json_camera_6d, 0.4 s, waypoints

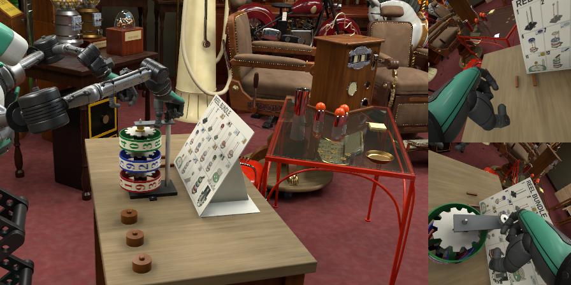R -152 -50 1530, -6 93 36, 35 -32 88, 18, tips 16 21 106, 18 66 106, 7 43 74, -10 40 66, -22 39 59. L -318 -121 1775, 6 97 23, -75 20 -63, 18, tips 17 -23 107, 17 -70 108, 6 -43 74, -10 -41 66, -21 -39 59. Base. Camera 736, 5 -94 -35
{"right": {"position": [-0.152, -0.050, 1.530], "rotation": [-0.936, -0.179, 0.304, 0.348, -0.321, 0.881], "gripper": 0.018, "thumb": [0.016, 0.021, 0.106], "index": [0.018, 0.066, 0.106], "middle": [0.007, 0.043, 0.074], "ring": [-0.010, 0.040, 0.066], "little": [-0.022, 0.039, 0.059]}, "left": {"position": [-0.318, -0.121, 1.775], "rotation": [0.660, 0.134, -0.739, -0.749, 0.200, -0.632], "gripper": 0.018, "thumb": [0.017, -0.023, 0.107], "index": [0.017, -0.070, 0.108], "middle": [0.006, -0.043, 0.074], "ring": [-0.010, -0.041, 0.066], "little": [-0.021, -0.039, 0.059]}, "base": [0.000, 0.000, 0.000]}

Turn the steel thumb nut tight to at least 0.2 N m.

{"right": {"position": [-0.161, -0.059, 1.560], "rotation": [-0.946, -0.166, 0.280, 0.320, -0.313, 0.894], "gripper": 0.022, "thumb": [0.016, 0.021, 0.107], "index": [0.016, 0.074, 0.109], "middle": [0.007, 0.044, 0.074], "ring": [-0.010, 0.040, 0.066], "little": [-0.022, 0.039, 0.059]}, "left": {"position": [-0.320, -0.123, 1.777], "rotation": [0.660, 0.131, -0.740, -0.749, 0.199, -0.632], "gripper": 0.019, "thumb": [0.017, -0.023, 0.107], "index": [0.017, -0.071, 0.108], "middle": [0.006, -0.043, 0.074], "ring": [-0.010, -0.041, 0.066], "little": [-0.021, -0.039, 0.059]}, "base": [-0.001, 0.001, 0.003]}
